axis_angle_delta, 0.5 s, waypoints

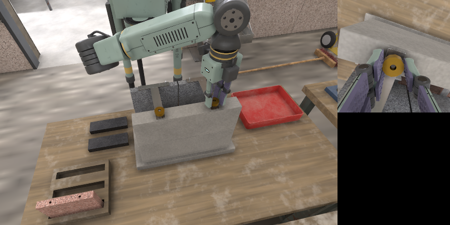R 603 274 287, 0 0 -100, 55 -83 0, 27. Base. Camera 1031 191 711, -66 -8 -75, -8 100 -4

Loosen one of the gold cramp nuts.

position: 0.0 0.1 0.0; rotation: 0.03 -0.02 1.00 11.6; gripper: 0.0
base: 0.0 0.0 0.0
